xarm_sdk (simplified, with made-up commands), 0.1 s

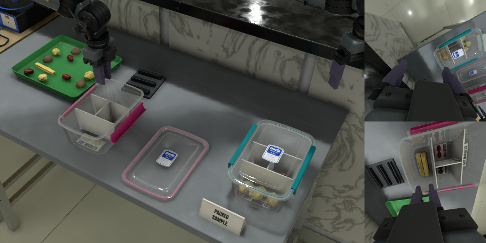R 25 -82 932, 0 1 -100, 65 -76 -1, 20. L 446 458 1101, 0 0 -100, 0 -100 0, 94. Base. Camera 1132 -232 1778, -68 25 -69, 34 94 1
right.set_servo_cartesian([24.9, -82.1, 932.2, -179.5, -0.1, 40.4])
right.set_gripper_position(184)
left.set_servo_cartesian([446.3, 457.8, 1100.6, 180.0, 0.0, 0.0])
left.set_gripper_position(850)
base.move(0.0, 0.0, 0.0)

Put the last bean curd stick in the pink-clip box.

right.set_servo_cartesian([-25.8, -112.1, 930.2, -179.5, -0.1, 39.4])
right.set_gripper_position(256)
left.set_servo_cartesian([445.6, 457.5, 1100.0, 180.0, 0.0, 0.0])
base.move(-0.1, 0.2, 0.0)
